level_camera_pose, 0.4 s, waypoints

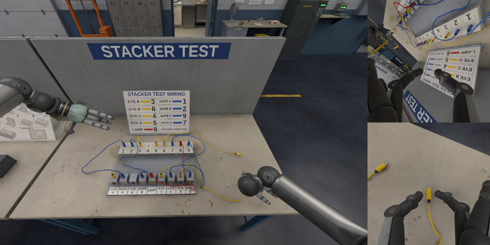R 356 734 302, 48 79 39, 61 2 -79, 24, tips 0 -21 145, 23 103 129, 0 20 147, -23 103 129. L -364 476 478, 72 65 22, -62 49 61, 23, tips 0 21 145, 23 -102 129, 0 -19 147, -23 -99 133. Base. Head 0 45. Camera 790, 0 71 70, 100 0 0
R589684326548579539561502421024t500500500i500500500m500500500r500500500 L409619370572565522438549561023t500500500i500500500m500500500r500500500 B500500500 E500500

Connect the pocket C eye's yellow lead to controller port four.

R588695326550579535555502417024 L409619370573565522438549561023r500497497
